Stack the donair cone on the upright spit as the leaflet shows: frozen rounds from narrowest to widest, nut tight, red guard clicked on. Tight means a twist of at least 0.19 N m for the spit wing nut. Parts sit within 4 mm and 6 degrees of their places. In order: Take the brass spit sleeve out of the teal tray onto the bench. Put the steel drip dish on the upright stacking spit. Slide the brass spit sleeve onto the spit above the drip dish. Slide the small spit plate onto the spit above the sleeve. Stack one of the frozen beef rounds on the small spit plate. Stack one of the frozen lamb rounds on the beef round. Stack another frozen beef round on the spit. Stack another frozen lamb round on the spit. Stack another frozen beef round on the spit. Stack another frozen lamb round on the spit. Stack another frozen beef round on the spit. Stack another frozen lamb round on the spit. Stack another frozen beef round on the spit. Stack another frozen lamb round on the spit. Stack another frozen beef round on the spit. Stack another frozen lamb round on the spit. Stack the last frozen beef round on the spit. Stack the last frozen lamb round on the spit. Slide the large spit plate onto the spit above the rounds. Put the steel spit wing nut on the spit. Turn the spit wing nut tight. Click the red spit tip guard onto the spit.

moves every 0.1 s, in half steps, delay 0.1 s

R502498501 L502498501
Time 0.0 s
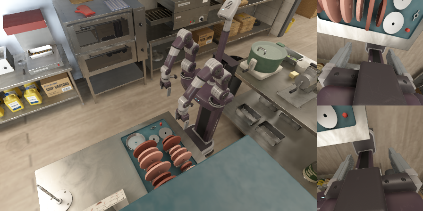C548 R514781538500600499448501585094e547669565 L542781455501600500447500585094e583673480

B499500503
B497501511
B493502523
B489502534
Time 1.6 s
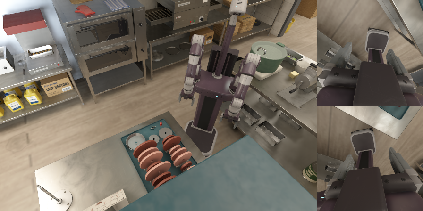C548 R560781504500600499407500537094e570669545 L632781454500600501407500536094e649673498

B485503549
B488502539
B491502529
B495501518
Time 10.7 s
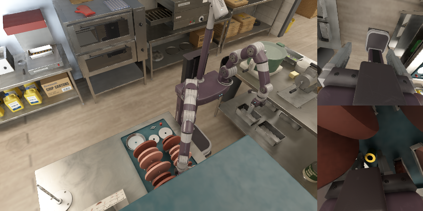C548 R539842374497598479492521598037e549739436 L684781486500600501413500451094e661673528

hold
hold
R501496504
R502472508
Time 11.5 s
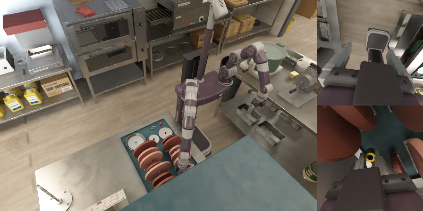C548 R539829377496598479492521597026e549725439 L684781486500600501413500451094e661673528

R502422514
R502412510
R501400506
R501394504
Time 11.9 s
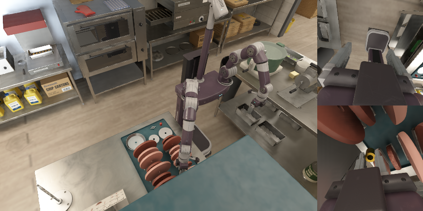C548 R539813379496598479492521597026e550714442 L684781486500600501413500451094e661673528

R500392502
R500392500
R500398502
R500414502
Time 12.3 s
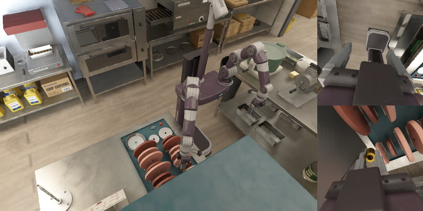C548 R540791379496598479491521597026e551700448 L684781486500600501413500451094e661673528

R500434502
R500462502500502500500
R499484502
hold
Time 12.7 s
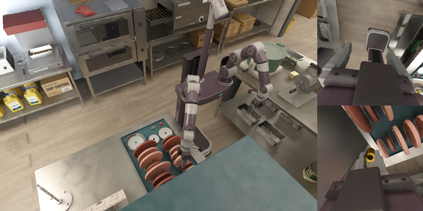C548 R539780379496598479492520598026e552694452 L684781486500600501413500451094e661673528

hold
hold
B496501502
B488502504
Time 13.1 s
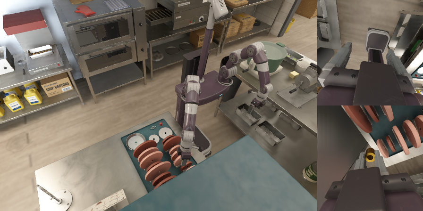C548 R540780379496598479492520598026e551694453 L684781487500600501413500450094e661673529

B478503507
B470504509
B462505512
B455506514
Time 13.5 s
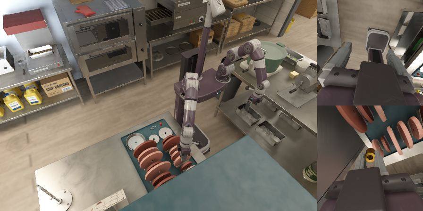C548 R539780388497598479490520597026e550693460 L682781499500600501414500449094e658673538

R502498501 B449507517
B443507518
B438508520
B435509521
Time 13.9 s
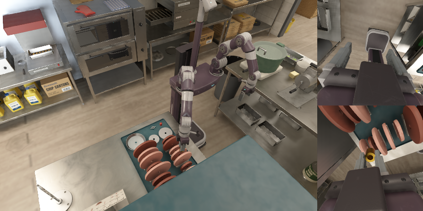C548 R539780409498598479484520597026e545693484 L674781529499600501418500443094e647673569

B433509522
B431509522
B431509522
B433508521
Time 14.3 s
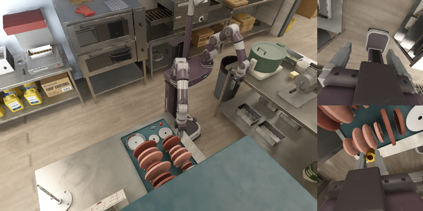C548 R537780434499598479478520595026e538694508 L664781562499600501422500438094e635673600

B435508521
B438508520
B442508519
R500496502 B448507517
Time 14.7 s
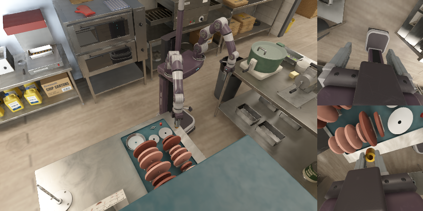C548 R533780456501598479472520594026e530694530 L652781592499600501426500433094e621673627

B455506514
B462505512
B469504510
B478503507
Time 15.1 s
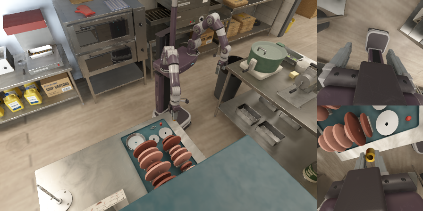C548 R530780470502598479468521593026e524694544 L643781610499600501428500430094e611673645

B487502504
hold
B498497501
B497493502
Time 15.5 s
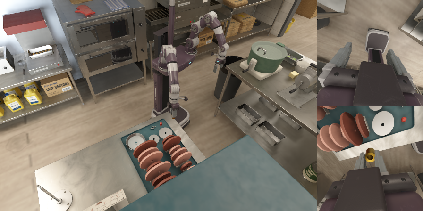C548 R529780473501598479467521592026e522694546 L642781614499600501429500430094e608673648

B495488502
B494483503
B492478504
B489473505
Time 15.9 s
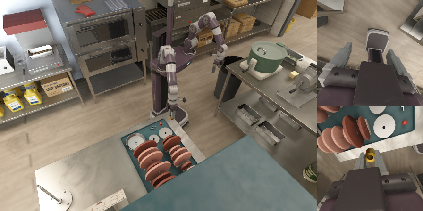C548 R524780470502598479467521592026e516693543 L635781612499600501429500429094e601673646

B487469505
B486465506
B485461507
B483457508
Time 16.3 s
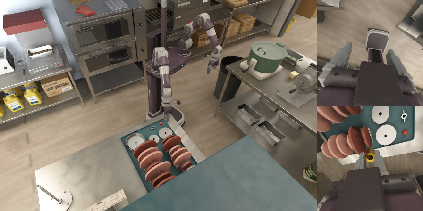C548 R514780464502598479465520591026e507694538 L623781608499600501431500428094e591673642

B481453509
B480449509
B479446509
B478443510
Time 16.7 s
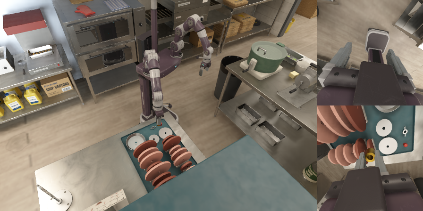C548 R498780454503598479463521590026e489694529 L603781601499600501432500426094e571673635

B477441511
B476439512
B475436512
B474434512
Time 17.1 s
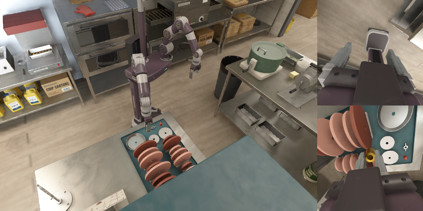C548 R476780440503598479459520589026e462694513 L575781591499600501435500424094e539673622

B474433512
B474433512
B474432512
B473431512
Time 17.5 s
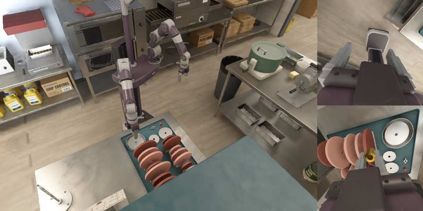C548 R455780425504598479456520587026e438694497 L548781579499600501438500421094e511673609

B473431512
B473432512
B474433512
B474433512
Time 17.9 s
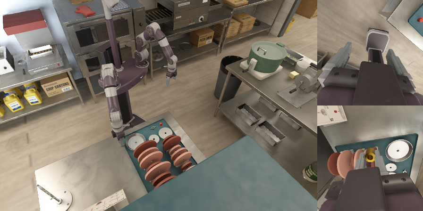C548 R433780409505598480453520586026e415694480 L521781566499600501441500419094e483673595

B475435512
B475437512
B476439511
B477441511
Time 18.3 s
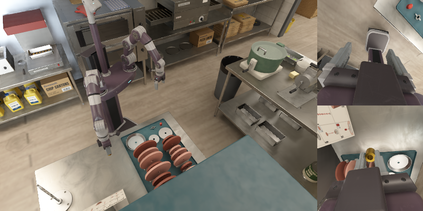C548 R415780393506598480450520584026e393694464 L497781554499600501444500417094e458673581

B478444510
B479447510
B481450509
B482454508
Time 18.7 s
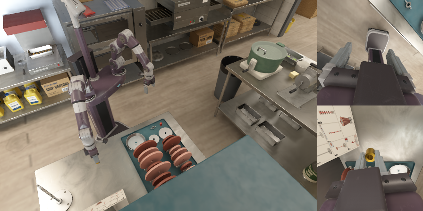C548 R401780381506598480447520583026e380694453 L478781544499600501446500416094e441673572

B483458508
B485461507
B486465506
B488470505
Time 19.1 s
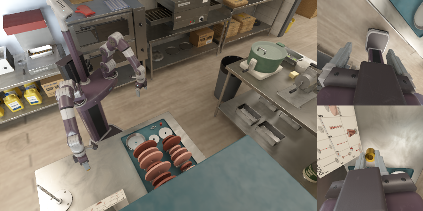C548 R388780369507598480445520581026e363694439 L462781534499600501449500414094e421673559

B490475505
B492480504
B494484503
B495489502
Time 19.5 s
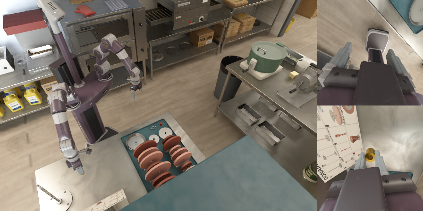C548 R383780364507598480444520581026e357694434 L454781529499600501449500414094e415673555

B497494501
hold
hold
hold
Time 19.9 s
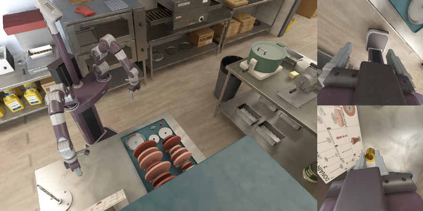C548 R381780363507598480444520580026e355694432 L452781528499600501450500414094e412673553

hold
hold
R511522526502494501500
R526548551503488505500
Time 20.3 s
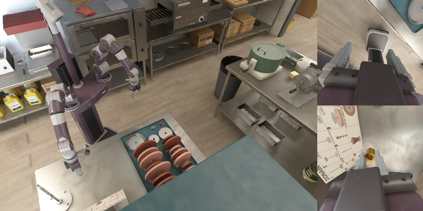C548 R382782365507598481443519580026e356694432 L452781528499600501450500414094e412673553

R533564564503484505500
R536568569505484505500
R533570572508484506500
R531570573508482506500
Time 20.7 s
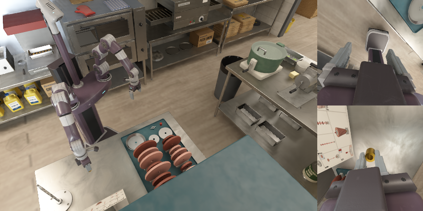C548 R390798379504599486433513573026e363697434 L453781528499600501450500414094e412673553

R529570573507480504500
R529572573505480505500
R527572574505482505500
R527572574507482504500
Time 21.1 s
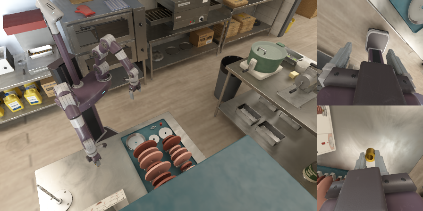C548 R396814394501600490422507563026e371704436 L452781528499600501450500414094e412673553

R524566568507482504500
R518562561505482505500
R515560550505486503500
R510564539504490501500
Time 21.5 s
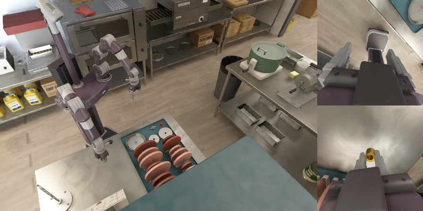C548 R401828406498600494415501553026e377711437 L453781528499600501450500414094e412673553

R504564522502494500500
R500560508
R499546502
R499530502
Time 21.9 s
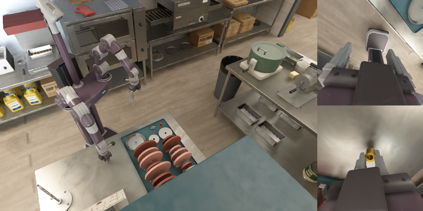C548 R402842410498600496414500550026e381722436 L453781528499600500450500414094e412673553

R499514502
hold
hold
hold
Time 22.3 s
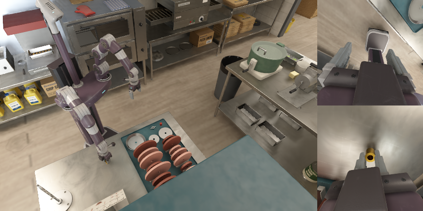C548 R402843410498600495414501550025e382725436 L452781529499600500450500414094e412673553

R499510502500500502519
hold
hold
hold
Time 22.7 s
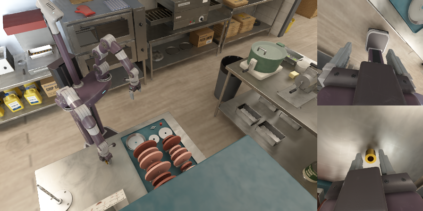C548 R402845410497600495414500550044e382727436 L453781528499600501450500414094e412673553

R497490503
R499472502
R500452502
R500432502
